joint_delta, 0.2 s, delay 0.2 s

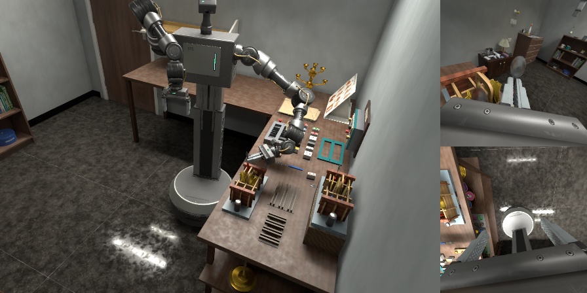R joints 133 -4 -133 110 -34 27 -159, 456 -35 374, 0 0 -100, 0 -100 0, 110. L joints 17 64 -45 84 -19 43 40, 496 363 181, 46 -86 -23, -88 -47 1, 5. Torso joints 865. Base. Camera 1632 416 1063, -80 -15 -58, -22 97 6

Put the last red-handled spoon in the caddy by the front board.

L510461468423494534453495 B500500500
